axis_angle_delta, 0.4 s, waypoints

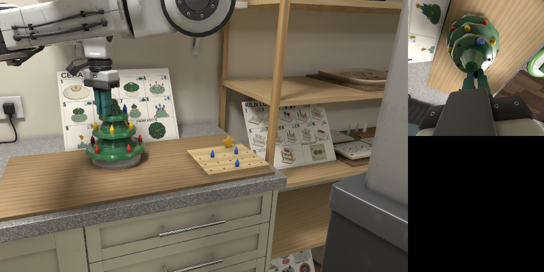R 802 48 188, 0 0 -100, -86 -50 0, 12. Base. Camera -157 291 450, 80 -50 -34, -52 -85 2

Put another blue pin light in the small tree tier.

position: 0.0 0.0 0.0; rotation: -0.58 0.80 0.14 0.2; gripper: 2.2
base: 0.0 0.0 0.0
